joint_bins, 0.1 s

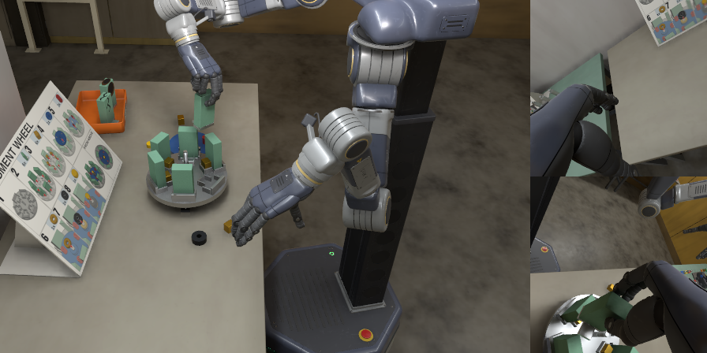R joints 37 65 -69 96 99 -94 -70, 393 -69 259, 10 6 -99, -58 82 0, 19, tips 15 30 124, 24 64 125, 5 64 125, -10 43 56, -22 42 51. L joints 75 32 -21 120 46 -115 -22, 341 420 274, 0 0 -100, -100 0 0, 96, tips 15 12 123, 21 -106 124, 4 -106 125, -13 -107 122, -28 -104 102. Torso joints 662. Base. Camera 527 1099 987, -19 -74 -64, -98 22 4

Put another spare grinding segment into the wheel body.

113 129 127 119 127 130 121 12 128 128 128 128 128 128 128 128 128 128 128 128 128 128 128 128 128 128 128 128 128 128 255 128 128 128 128 128 128 128 128 128 128 128 128 128 128 128 128 128 128 128
